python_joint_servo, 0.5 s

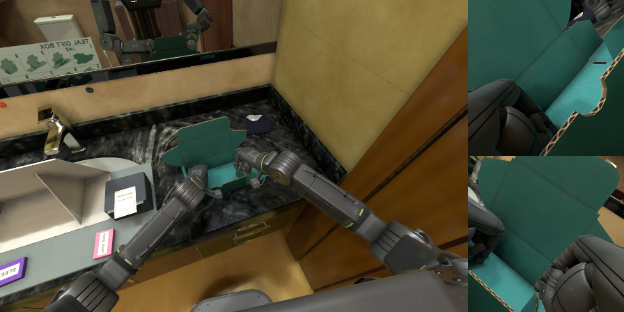R joints 18 36 -38 107 31 -40 23, 520 -97 82, 22 32 -92, 87 37 33, 0, tips 17 37 67, 15 38 104, 5 36 63, -9 34 56, -18 32 50. L joints 20 15 -48 93 -9 -55 50, 530 19 13, 23 -11 -97, -96 13 -25, 0, tips 18 -37 68, 15 -40 104, 5 -37 63, -8 -34 56, -19 -33 50. Torso joints 794. Base. Head -10 51. Camera 124 -14 639, 62 -11 -78, -17 -98 0
right.servo_j([0.308, 0.628, -0.659, 1.871, 0.544, -0.705, 0.400])
right.gripper.move(0.000)
right.move_thumb(0.017, 0.037, 0.067)
right.move_index(0.015, 0.038, 0.104)
right.move_middle(0.005, 0.036, 0.063)
right.move_ring(-0.009, 0.034, 0.056)
right.move_little(-0.018, 0.032, 0.050)
left.servo_j([0.347, 0.264, -0.837, 1.626, -0.152, -0.956, 0.872])
left.gripper.move(0.000)
left.move_thumb(0.018, -0.037, 0.068)
left.move_index(0.015, -0.040, 0.104)
left.move_middle(0.005, -0.037, 0.063)
left.move_ring(-0.008, -0.034, 0.056)
left.move_little(-0.019, -0.033, 0.050)
torso.move(0.794)
base.move(0.000, 0.000, 0.000)
head.move(-0.175, 0.891)

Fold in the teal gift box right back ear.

right.servo_j([0.600, 0.689, -0.751, 1.368, 1.483, -0.648, -0.213])
right.move_index(0.015, 0.040, 0.104)
left.servo_j([0.346, 0.258, -0.842, 1.592, -0.151, -0.944, 0.873])
left.move_index(0.015, -0.037, 0.103)
left.move_middle(0.005, -0.036, 0.063)
left.move_little(-0.019, -0.033, 0.051)
torso.move(0.793)
